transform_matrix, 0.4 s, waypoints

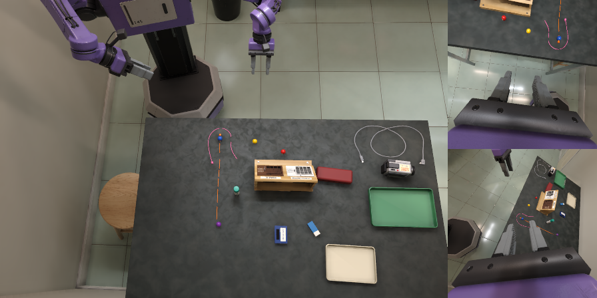R 493 -16 409, 17 71 -69, 85 24 46, 30. L 438 385 185, 52 -12 -84, -26 -97 -2, 45. Base. Camera 1164 179 1447, -32 0 -95, 18 98 -6
right matrix: -0.493 0.853 0.171 0.493 0.666 0.244 0.705 -0.016 0.560 0.462 -0.688 0.409; gripper: 0.030
left matrix: 0.814 -0.258 0.521 0.438 -0.226 -0.966 -0.125 0.385 0.536 -0.016 -0.844 0.185; gripper: 0.045
base: 0.000 0.000 0.000

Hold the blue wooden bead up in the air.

right matrix: -0.514 0.831 0.211 0.502 0.683 0.247 0.688 -0.011 0.519 0.498 -0.695 0.428
left matrix: 0.808 -0.260 0.528 0.545 -0.220 -0.966 -0.139 0.274 0.546 -0.004 -0.838 0.146
